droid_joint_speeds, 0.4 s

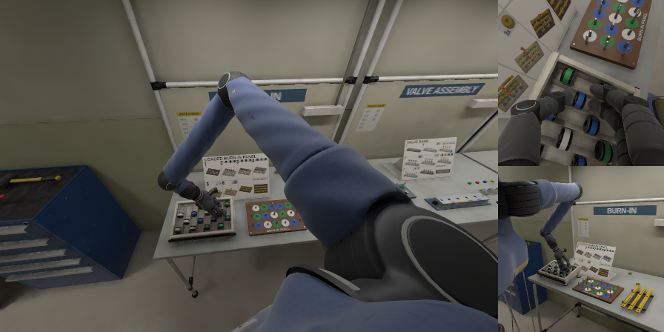R joints 99 16 -139 102 -73 1 5, 675 -258 108, -8 -49 -87, -98 21 -3, 28, tips 0 -26 177, 15 24 178, -15 24 178. Torso joints 925. Base. Camera 128 -55 890, 62 -45 -64, -59 -81 0

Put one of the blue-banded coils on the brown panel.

[-0.04, -0.02, -0.01, -0.04, 0.01, -0.03, -0.02, 0.91, 0.000, 0.012, 0.000, 0.000, -0.012, 0.000, 0.000, -0.012, 0.000, 0.000, 0.000, 0.000, 0.000]
